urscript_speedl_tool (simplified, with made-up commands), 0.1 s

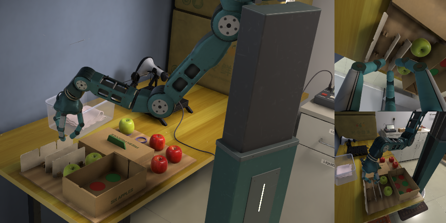R -290 836 1475, -8 99 -9, 77 0 -64, 28, tips 0 -22 152, 19 11 153, -19 11 153. Base. Camera 1714, 4 44 90, 100 -9 0

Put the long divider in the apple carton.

speedl(in_tool([0.000, 0.000, 0.000, 0.00, 0.00, 0.00]), a=5)
rq_move(206)
set_thumb([0.000, 0.000, 0.000])
set_index([0.000, 0.000, 0.000])
set_middle([0.000, 0.000, 0.000])
set_base([0.000, 0.000, 0.00])
